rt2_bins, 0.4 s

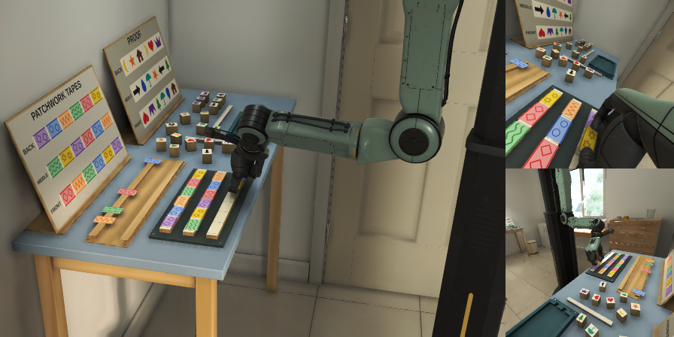R 484 -66 824, 21 5 -98, 26 -97 0, 20, tips 22 29 129, 22 84 131, 8 52 83, -13 50 75. Base. Camera -183 1212 1565, 40 -81 -43, -89 -45 3

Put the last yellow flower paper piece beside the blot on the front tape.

0 129 128 122 126 136 126 215 128 128 128 128 128 128 128 128 128 128 128 128 128 128 128
